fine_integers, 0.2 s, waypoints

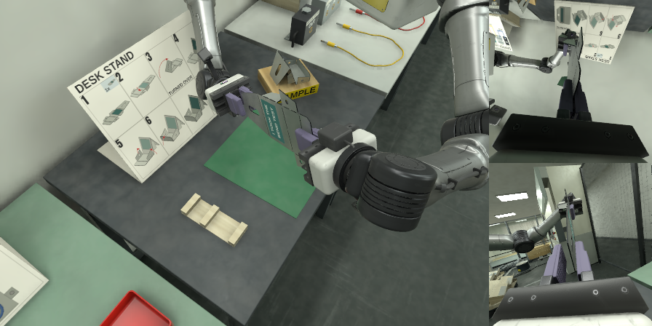R 560 164 282, 6 91 41, 100 -3 -9, 19. L 572 358 367, -5 -91 -40, 100 -2 -8, 1. Camera 842 590 779, -32 -49 -81, -83 55 0
56010,16385,28247,-9595,-8192,-13530,1855,57229,35848,36675,15073,15474,-10635,85

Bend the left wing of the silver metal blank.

56155,17853,28749,-9535,-8307,-13568,1855,57231,35847,36675,15073,15474,-10635,0
